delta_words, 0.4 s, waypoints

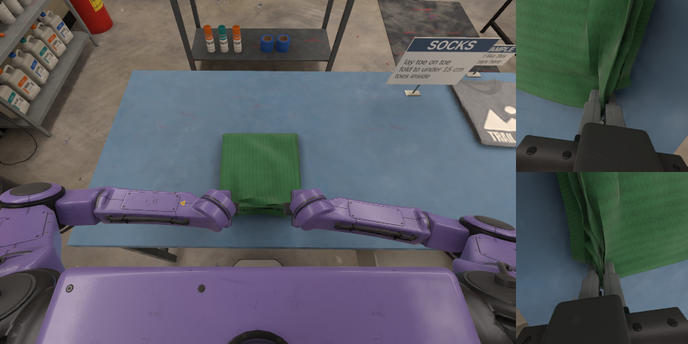R 114 667 219, -1 94 34, -2 -34 94, 9. L -97 669 220, -1 94 34, 2 34 -94, 10. Base. Head 0 63. Camera 1534, 0 89 45, 100 0 0

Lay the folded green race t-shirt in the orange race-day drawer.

R up 43 away 8 tipnear 2 close 4 L up 44 away 7 tipnear 3 close 5 B500500500
